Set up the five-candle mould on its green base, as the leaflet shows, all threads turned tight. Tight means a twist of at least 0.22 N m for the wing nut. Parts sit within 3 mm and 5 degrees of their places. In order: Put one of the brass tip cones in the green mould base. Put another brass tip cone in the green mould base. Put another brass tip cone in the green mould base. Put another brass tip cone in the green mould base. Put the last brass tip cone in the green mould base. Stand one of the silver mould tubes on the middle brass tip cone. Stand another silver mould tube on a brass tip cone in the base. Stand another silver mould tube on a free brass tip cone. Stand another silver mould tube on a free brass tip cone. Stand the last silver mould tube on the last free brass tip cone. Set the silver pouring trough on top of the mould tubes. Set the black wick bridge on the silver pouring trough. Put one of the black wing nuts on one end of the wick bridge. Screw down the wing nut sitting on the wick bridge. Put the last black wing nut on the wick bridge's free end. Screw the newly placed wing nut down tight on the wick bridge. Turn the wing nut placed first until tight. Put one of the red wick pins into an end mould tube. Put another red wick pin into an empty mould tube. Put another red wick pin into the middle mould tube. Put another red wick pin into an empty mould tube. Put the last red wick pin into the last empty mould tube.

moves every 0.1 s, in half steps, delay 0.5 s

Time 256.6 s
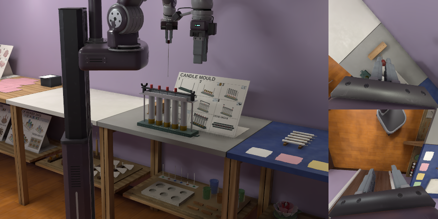C515 R528545571500600500534500594047e488438598 L505554835499596527600499505013e482465767

L511496371496484501500
L518498372498484500500
L524500373498486500500
L528500375498486500500
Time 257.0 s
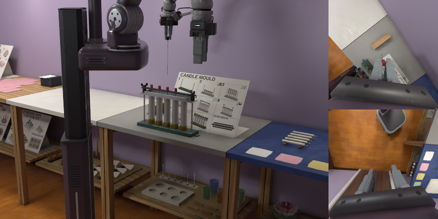C515 R528545571500600500534500594047e488438598 L504548809497596527599499516013e479449750

L534502376498486498500
L539502379498486498500
L541504381498488500500
L544508386496488501500
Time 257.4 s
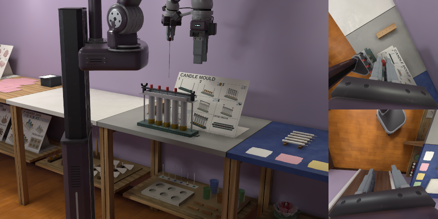C515 R528545570500600500534500594047e488438598 L507547783493596527596500527013e478442735

L545512394496490499500
L540520411498492498500
Re500500502 L531524433498494500500e543510479
L517522463
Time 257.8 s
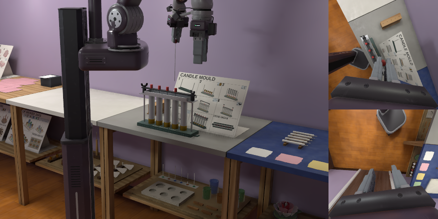C515 R528545570500600500534500594047e488438598 L515547758491596526593499536013e480440723

L508520485
L501514496
hold
L496500501
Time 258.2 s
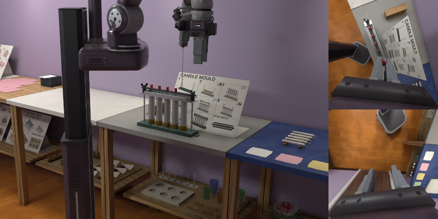C515 R528545570500600500534500594047e488439598 L524551736489596525591500542013e488441715

hold
L498500500
hold
hold
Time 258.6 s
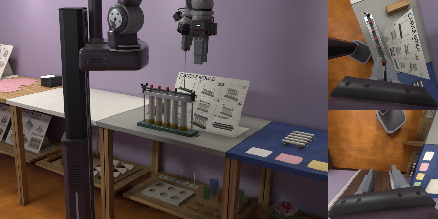C515 R528545570500600500534500594047e488439598 L525554734488596524590500543013e491443714

hold
L496498503
L495500505
hold
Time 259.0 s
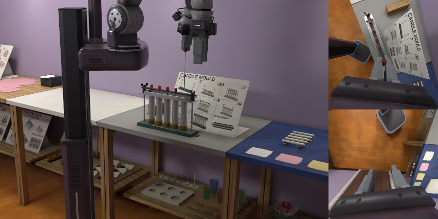C515 R528545570500600500534500594047e488439598 L525554734489596524590500543013e491443714

hold
L498498500
hold
hold
hold
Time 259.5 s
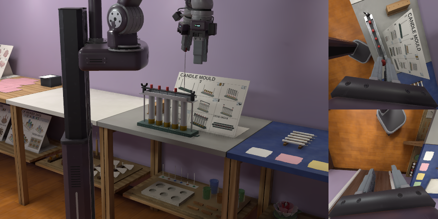C515 R528545570500600500534500594047e488439598 L525554734489596524590500543013e491443714

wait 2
L498502498502500500500
L497504496
L498506498502500498500
L498506500
L496508501
L496508501500500500500
L498508500
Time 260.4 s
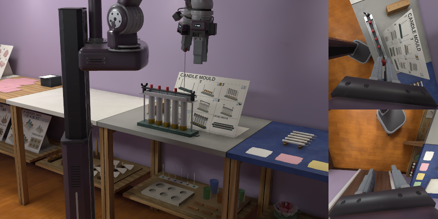C515 R528545570500600500534500594047e488439598 L525555734489596525590500543013e492443714

L498508502
hold
L496502501
hold
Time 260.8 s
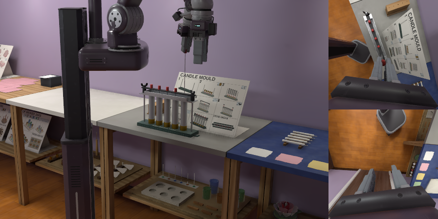C515 R528545570500600500534500594047e488439598 L525556734489596525590499543013e493444714

hold
L498510500
L498528500
L498558500
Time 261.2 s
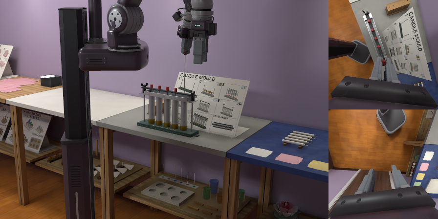C515 R528545570500600500534500594047e488439598 L525558734489596525590499543013e494444714

L498582502
L498602502
L498614500
L496614499
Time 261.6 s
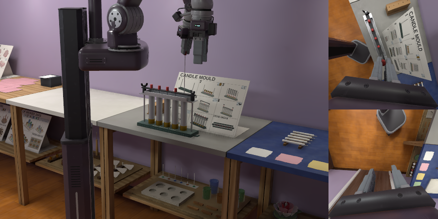C515 R528545570500600500534500594047e488439598 L525559734489596525590499543013e495445714

L496608499
L496588501
L496570501
L496548501
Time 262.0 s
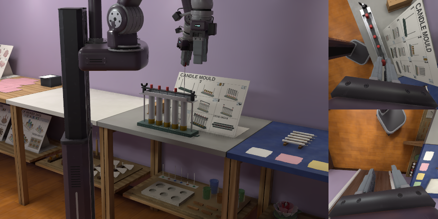C515 R528545570500600500534500594047e488439598 L525578734488596525590500543013e511460716

L498532500
L498520500
L496512501
L496506501
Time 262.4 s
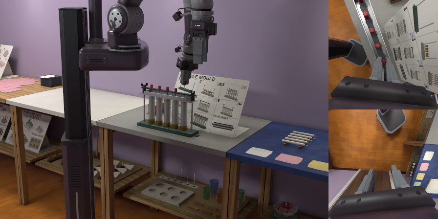C515 R528545570500600500534500594047e488439598 L525597734489596525590499543013e518474717

hold
hold
hold
L496502501500500500514
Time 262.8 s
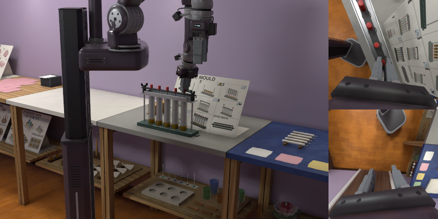C515 R528545570500600500534500594047e488439598 L525605734489596525590499543013e520481718

hold
hold
hold
hold
hold
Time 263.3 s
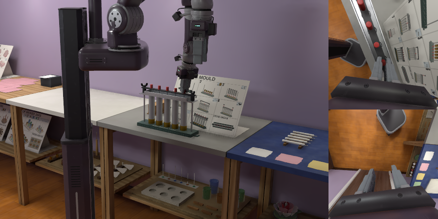C515 R528545570500600500534500594047e488439598 L525606734489596525590499543013e520482717

L498486500500500500522
L500472500
L499450494498502498500
L502432484493506497500
L504422457487512496500
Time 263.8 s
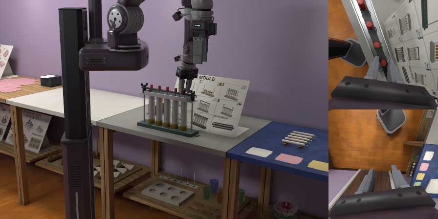C515 R528545570500600500534500594047e488439598 L525606734489596525590499543027e520482717

L508420430483516494500
L511422411479520495500
L512426405477522495500
L511438409479520495500
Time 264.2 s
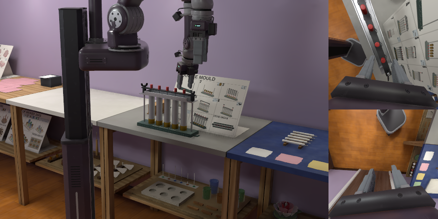C515 R528545570500600500534500594047e488439598 L525599733490596525591499542049e519477717

L508450420481516495500
L505468435486512498500
L503486449488508500500
L501504467492506499500
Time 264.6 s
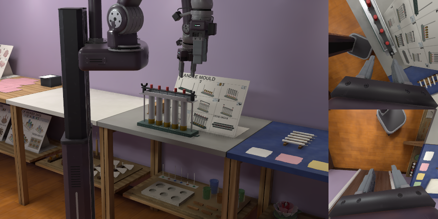C515 R528545570500600500534500594047e488439598 L527582718496599514595499530049e512460711

L500514486
hold
L498504500498500500500
hold
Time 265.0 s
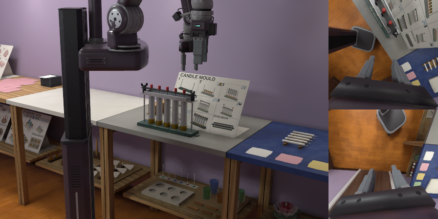C515 R528545570500600500534500594047e488439598 L529573702500600503598499520049e505451704

hold
hold
L498498502
hold
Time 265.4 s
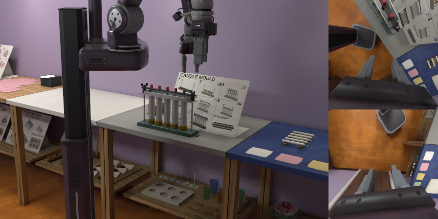C515 R529545570500600500534500594047e488439598 L530575699500600500598500518049e506452702

hold
hold
hold
hold
hold
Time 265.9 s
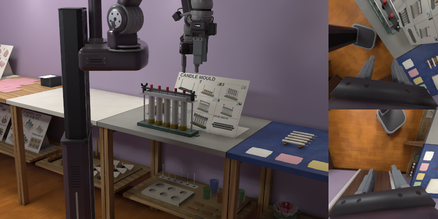C515 R528545570500600500534500594047e488439598 L530575699500600500598500518049e506452702

hold
hold
hold
hold
